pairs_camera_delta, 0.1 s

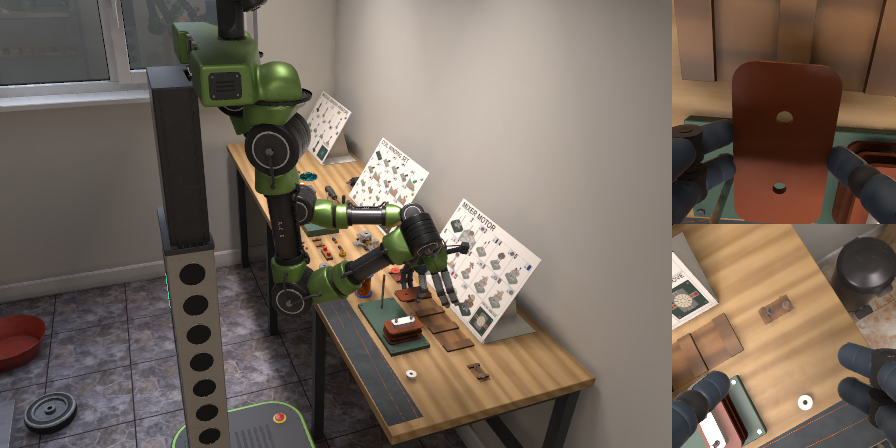R 280 165 1394, 39 80 45, -8 51 -85, 66, tips 0 -42 145, 12 41 147, -12 41 146. L 236 209 1725, -7 89 45, 34 44 -83, 54, tips 0 34 145, 12 -37 146, -12 -36 147. Base. Camera 1074, 3 -88 -47

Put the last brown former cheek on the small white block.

R: position x=+0 y=+0 z=+0 grip=+1 thumb thumb_x=+0 thumb_y=+0 thumb_z=+0 index index_x=+0 index_y=+1 index_z=+0 middle middle_x=+0 middle_y=+0 middle_z=+0 | L: position x=-21 y=+8 z=-65 rotation rx=-0.1 ry=+0.1 rz=+0.4 grip=-14 thumb thumb_x=+0 thumb_y=-8 thumb_z=-1 index index_x=+0 index_y=+3 index_z=+0 middle middle_x=+0 middle_y=+12 middle_z=-2 | base forward=+0 left=+0 turn_left=+0.0
